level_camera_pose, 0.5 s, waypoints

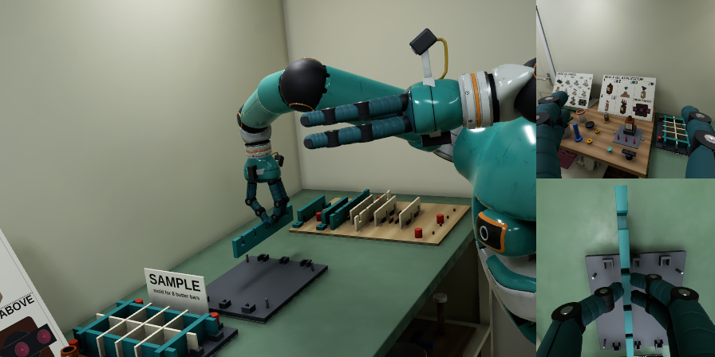R -53 469 1440, 3 100 -2, 85 -3 -52, 4, tips 0 -10 144, 12 11 146, -12 11 146. L 51 134 734, -98 7 21, 21 8 97, 126, tips 0 75 145, 12 -74 147, -12 -74 147. Base. Camera 1394, -3 25 97, 99 11 0
R487617610503600498585497448004t500500500i500500500m500500500 L513534433402507521521508597126t500500500i500500500m500500500 B500500500

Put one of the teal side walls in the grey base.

R467621596502600498585497448000t500521489i500481491m500480491 L513533433402507521521508597126
